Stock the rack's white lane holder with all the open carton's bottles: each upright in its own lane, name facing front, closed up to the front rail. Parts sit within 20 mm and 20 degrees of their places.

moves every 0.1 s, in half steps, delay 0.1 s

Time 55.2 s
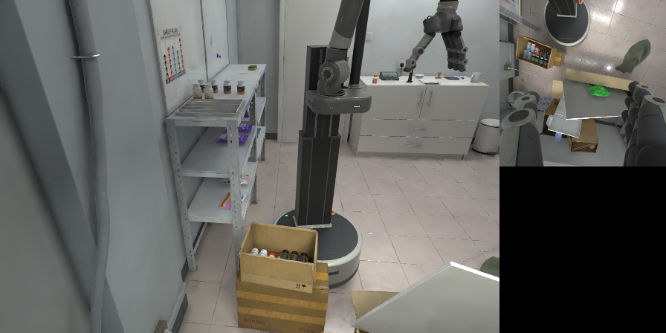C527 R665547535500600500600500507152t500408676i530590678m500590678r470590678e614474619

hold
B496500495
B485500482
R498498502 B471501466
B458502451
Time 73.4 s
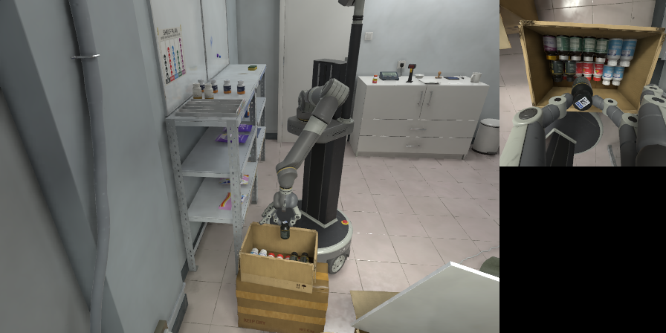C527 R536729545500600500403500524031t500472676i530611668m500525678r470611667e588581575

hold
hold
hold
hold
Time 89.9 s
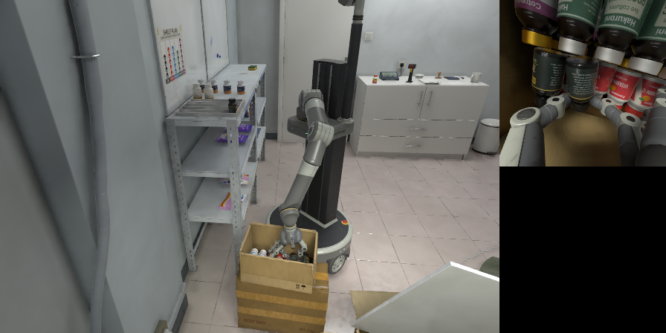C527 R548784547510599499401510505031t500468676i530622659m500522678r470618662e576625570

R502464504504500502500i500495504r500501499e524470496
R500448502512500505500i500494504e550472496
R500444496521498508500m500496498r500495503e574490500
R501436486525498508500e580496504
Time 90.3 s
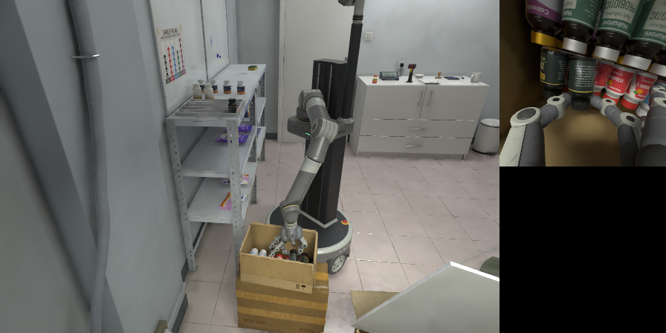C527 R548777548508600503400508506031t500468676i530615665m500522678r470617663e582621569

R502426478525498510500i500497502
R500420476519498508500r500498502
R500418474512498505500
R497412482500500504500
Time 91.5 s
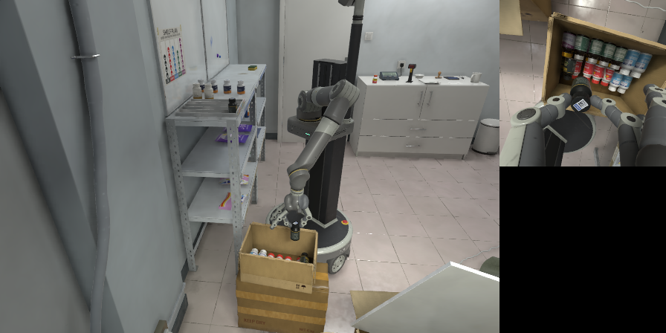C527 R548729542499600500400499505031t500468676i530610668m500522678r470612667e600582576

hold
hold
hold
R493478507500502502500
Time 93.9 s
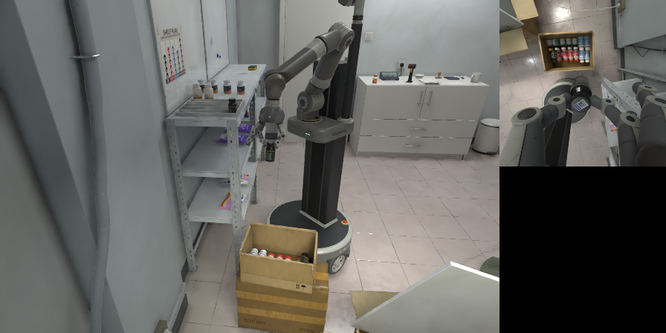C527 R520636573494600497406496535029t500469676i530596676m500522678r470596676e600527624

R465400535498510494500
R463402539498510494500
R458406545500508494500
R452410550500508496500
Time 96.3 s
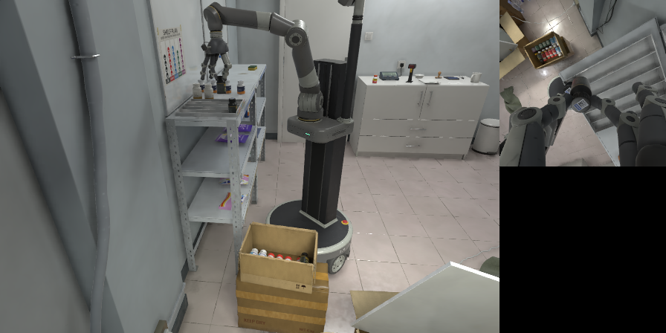C527 R460571638503600491423508563029t500469676i530595676m500522678r470596676e553525635

hold
hold
hold
hold
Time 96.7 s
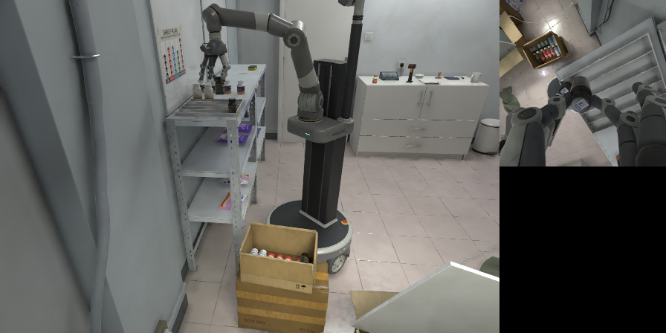C527 R458572640502600491423508563029t500469676i530595676m500522678r470596676e552526634

R502524500498500502500
R502550500496500504500
R502562500
R502562500498502502500e509504485
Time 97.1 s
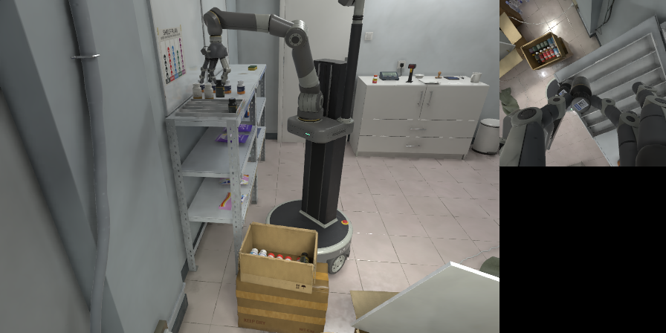C527 R458578640501599489422508563029t500469676i530595676m500522678r470596676e554525634

R500558500
R500550500
R500534500
R502522502
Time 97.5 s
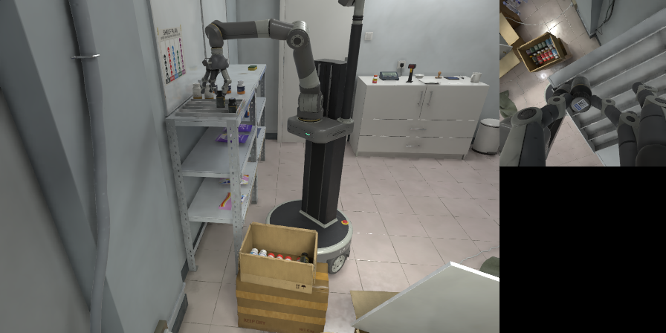C527 R458591640501599488423508563029t500469676i530595676m500522678r470596676e555526631

R501514508
R501512512
R502514504506500500500
R503516492514500499500
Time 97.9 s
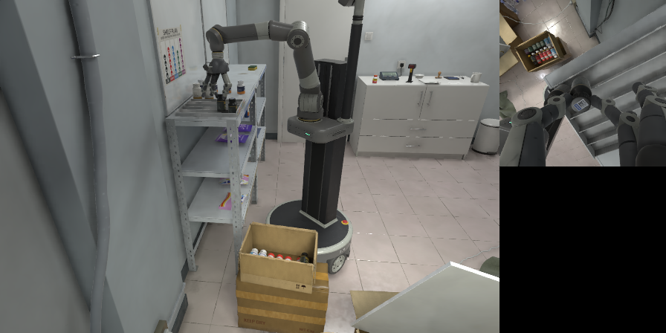C527 R458595641500599488423508563029t500469676i530595676m500522678r470596676e555526631

R502516476522500498500
R498514472526500496500
R498510478520500498500
R499506490510500499500
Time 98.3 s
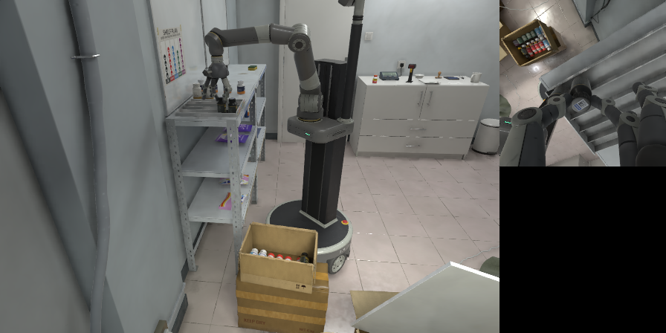C527 R458598638502600503423500564029t500469676i530595676m500522678r470596676e555530623

R502502498
hold
R500500500
hold
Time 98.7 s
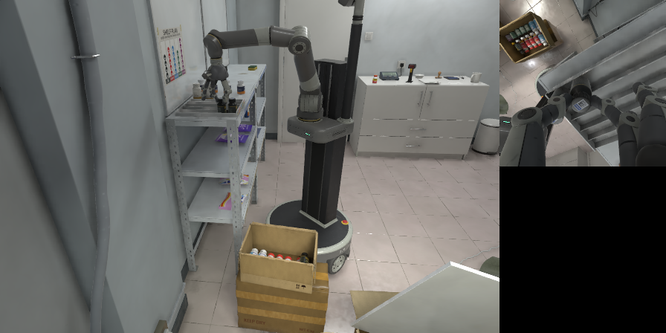C527 R458599637502600507423497564029t500469676i530595676m500522678r470596676e555531621

Rt500506498i500499500m500491497r500499500
Rt500502499m500497499
Rt500499500i500501500m500501500r500501500
Rt500498500i500501500m500502500r500501500
Rt500497500m500503500
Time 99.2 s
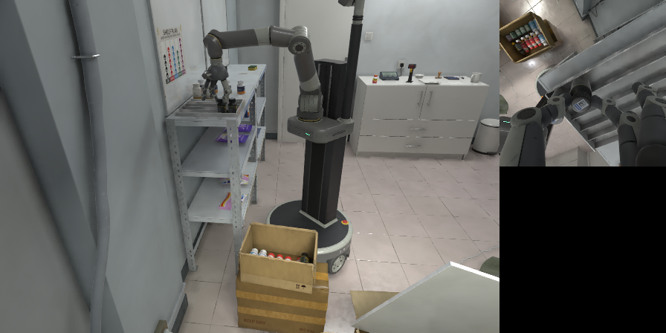C527 R458599637502600507423497564032t500468676i530596676m500523678r470596676e555531621

Rt500496500m500503500
hold
Rt500501500i500514492m500505500r500514492
Ri500518489r500520488
R500500500498508500500t500502500i500523486m500504500r500522486
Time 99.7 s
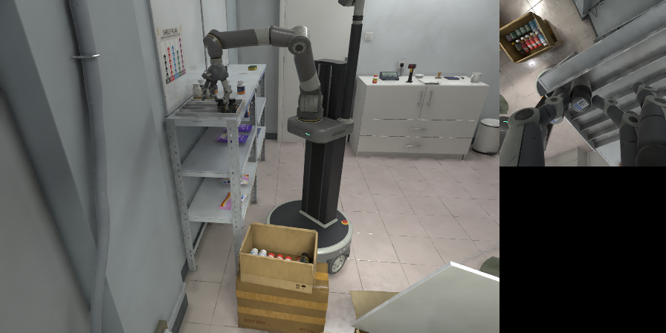C527 R458599637502600507423497564039t500465676i530598675m500527678r470598675e555531621

R502500500498518502500i500517488r500516489
R502498502496526504500r500510492
R502498500494532504500t500499500i500506495m500502500e503508484
R502496502494536504500r500503497
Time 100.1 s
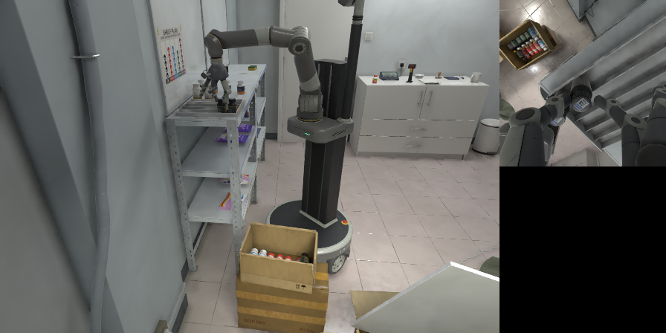C527 R459599637502600505431498573041t500467676i530621660m500531678r470622660e555531620

R502498502496534504500m500501500
R504498502496526502500r500504496
R502498500496520502500
hold
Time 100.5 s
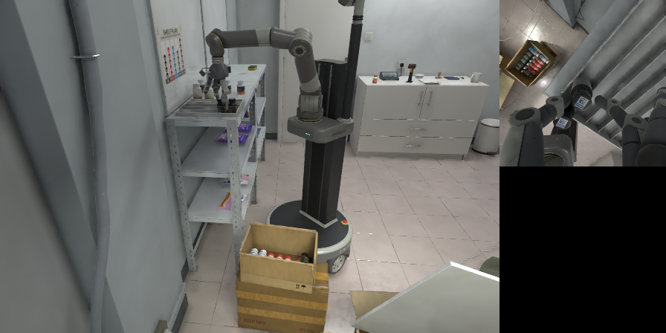C527 R459598637500600501451499587043t500466676i530625657m500532678r470622660e556533616

R500500500r500505496
R500500500500500500500
Rr500503497
Rt500504500m500495500
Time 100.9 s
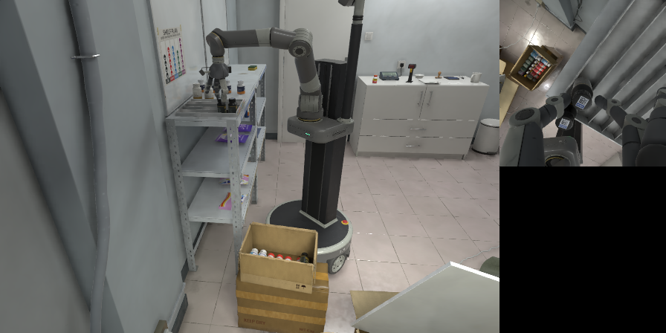C527 R459598637500600500455500589043t500466676i530625657m500532678r470624657e556533616

Rt500505500
Rt500505500m500495500
Rt500505500m500495500
Rt500505500m500495500
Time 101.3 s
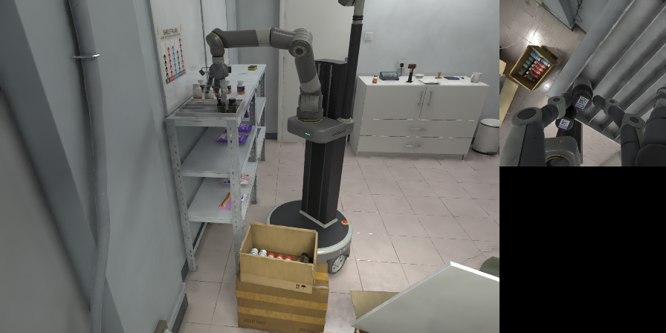C527 R459598637500600500455500589035t500470676i530625657m500528678r470625656e556533616

Rt500501500m500499500
Rt500503499i500498502m500495498r500497503
Ri500495504r500493506
R502500500t500504499i500495505m500494498r500493506
R508498501500494500500i500495504r500494505
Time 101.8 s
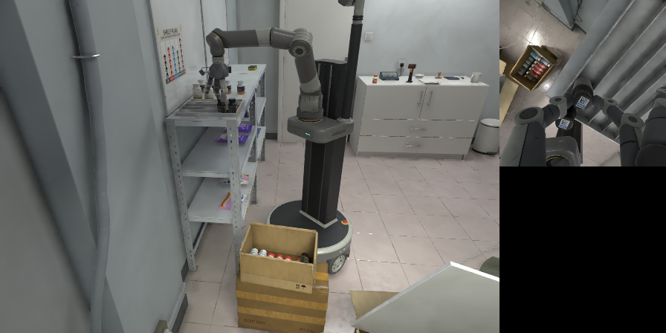C527 R459598637500600500455500589031t500472676i530624658m500526678r470624657e556533616

R514496499500486500500i500494505r500494504
R514498499500486500500i500494504r500495504
R512504499500488500500r500495503
Ri500497502r500496503
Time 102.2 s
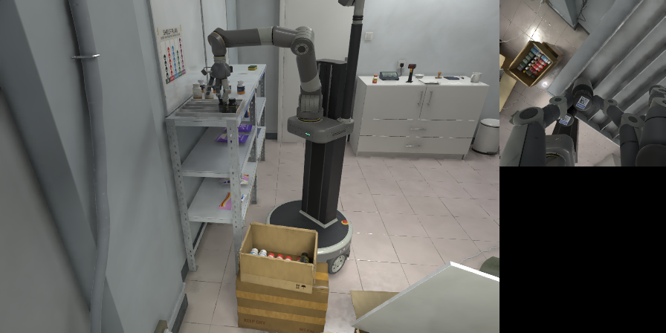C527 R461598637500600500450500586030t500472676i530617664m500526678r470615664e559532618

Ri500497502
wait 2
Rt500502500i500501500m500497500
Rt500499500i500502499m500499500r500501500
Rt500498500i500501499m500501500
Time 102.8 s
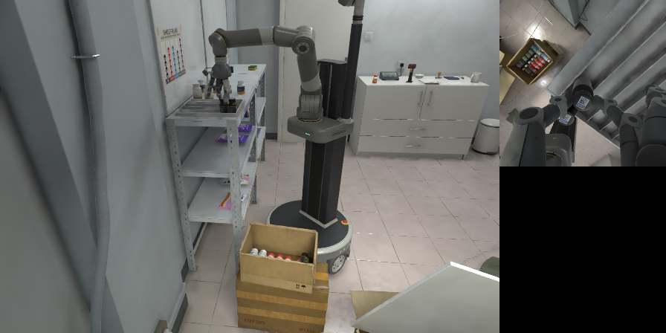C527 R462598637500600500446500584031t500472676i530612667m500526678r470611668e559531618

Rt500497500m500503500
Rt500496500m500504500r500501499
Rr500502498
Ri500506496r500505496
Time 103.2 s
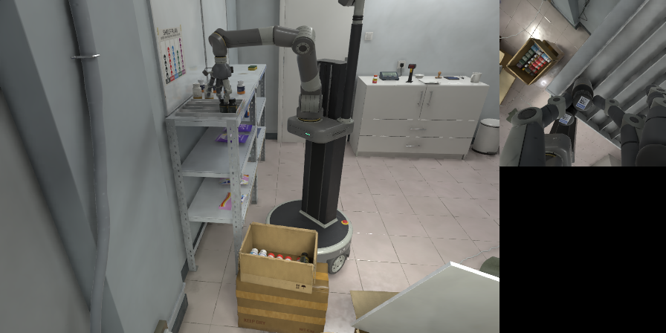C527 R462599637500600500446500584037t500468676i530612666m500529678r470612668e559531618

Ri500509494
R500484500i500509493
R500458500i500506495r500512490
R509444489502490500500i500504496
